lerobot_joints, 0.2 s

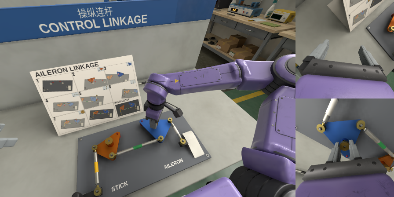R joints 128 49 58 125 82 90 172, 403 -163 71, 0 0 -100, -74 68 0, 30. L joints 136 88 57 107 -41 -89 173, 492 367 149, 32 -42 -85, -79 -61 0, 94. Torso joints 684. Base. Head -20 46. Camera 126 -28 541, 65 -24 -72, -34 -94 0
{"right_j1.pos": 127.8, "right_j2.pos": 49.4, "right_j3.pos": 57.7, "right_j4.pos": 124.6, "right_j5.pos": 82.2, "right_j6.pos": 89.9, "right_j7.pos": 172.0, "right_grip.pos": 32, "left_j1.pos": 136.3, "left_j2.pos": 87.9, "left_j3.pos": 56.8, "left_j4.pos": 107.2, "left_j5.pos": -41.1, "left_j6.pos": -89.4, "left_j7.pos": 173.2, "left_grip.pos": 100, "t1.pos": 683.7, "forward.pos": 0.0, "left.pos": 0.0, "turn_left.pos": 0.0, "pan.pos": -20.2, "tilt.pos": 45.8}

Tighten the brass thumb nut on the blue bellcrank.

{"right_j1.pos": 127.8, "right_j2.pos": 49.3, "right_j3.pos": 57.7, "right_j4.pos": 124.5, "right_j5.pos": 82.2, "right_j6.pos": 89.9, "right_j7.pos": 171.9, "right_grip.pos": 0, "left_j1.pos": 136.2, "left_j2.pos": 87.9, "left_j3.pos": 56.8, "left_j4.pos": 107.2, "left_j5.pos": -41.1, "left_j6.pos": -89.3, "left_j7.pos": 173.2, "left_grip.pos": 100, "t1.pos": 683.7, "forward.pos": 0.0, "left.pos": 0.0, "turn_left.pos": 0.0, "pan.pos": -20.1, "tilt.pos": 45.8}
